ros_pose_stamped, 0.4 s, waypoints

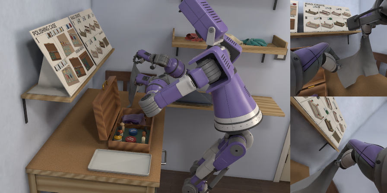R 605 -198 293, 71 -29 -64, 67 0 74, 0, tips 16 39 124, 17 52 125, 7 45 63, -10 43 56. L 512 -57 194, 53 -47 -71, -84 -23 -48, 0, tips 16 -42 123, 19 -54 125, 6 -45 62, -10 -43 56. Base. Camera -147 1474 826, 34 -85 -39, -92 -39 5
right_pose: {position: {x: 0.6051, y: -0.1981, z: 0.2933}, orientation: {x: 0.680, y: 0.598, z: 0.189, w: 0.380}}
right_gripper: {position: 0.0000}
right_thumb: {thumb_x: 0.0157, thumb_y: 0.0392, thumb_z: 0.1240}
right_index: {index_x: 0.0166, index_y: 0.0523, index_z: 0.1248}
right_middle: {middle_x: 0.0067, middle_y: 0.0449, middle_z: 0.0628}
right_ring: {ring_x: -0.0100, ring_y: 0.0431, ring_z: 0.0555}
left_pose: {position: {x: 0.5120, y: -0.0570, z: 0.1939}, orientation: {x: -0.684, y: 0.621, z: -0.383, w: 0.006}}
left_gripper: {position: 0.0000}
left_thumb: {thumb_x: 0.0160, thumb_y: -0.0417, thumb_z: 0.1231}
left_index: {index_x: 0.0189, index_y: -0.0538, index_z: 0.1246}
left_middle: {middle_x: 0.0063, middle_y: -0.0450, middle_z: 0.0625}
left_ring: {ring_x: -0.0100, ring_y: -0.0427, ring_z: 0.0559}
base: {forward: 0.0000, left: 0.0000, turn_left: 0.000}

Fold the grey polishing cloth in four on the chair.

right_pose: {position: {x: 0.5914, y: -0.2224, z: 0.2874}, orientation: {x: 0.664, y: 0.613, z: 0.229, w: 0.362}}
right_thumb: {thumb_x: 0.0158, thumb_y: 0.0478, thumb_z: 0.1211}
right_index: {index_x: 0.0176, index_y: 0.0454, index_z: 0.1216}
right_middle: {middle_x: 0.0066, middle_y: 0.0441, middle_z: 0.0633}
right_ring: {ring_x: -0.0100, ring_y: 0.0425, ring_z: 0.0559}
left_pose: {position: {x: 0.5031, y: -0.0638, z: 0.2114}, orientation: {x: -0.656, y: 0.668, z: -0.349, w: 0.048}}
left_thumb: {thumb_x: 0.0176, thumb_y: -0.0565, thumb_z: 0.1162}
left_index: {index_x: 0.0196, index_y: -0.0380, index_z: 0.1174}
left_middle: {middle_x: 0.0063, middle_y: -0.0450, middle_z: 0.0624}
left_ring: {ring_x: -0.0099, ring_y: -0.0419, ring_z: 0.0565}
base: {forward: -0.0001, left: 0.0005, turn_left: 0.000}
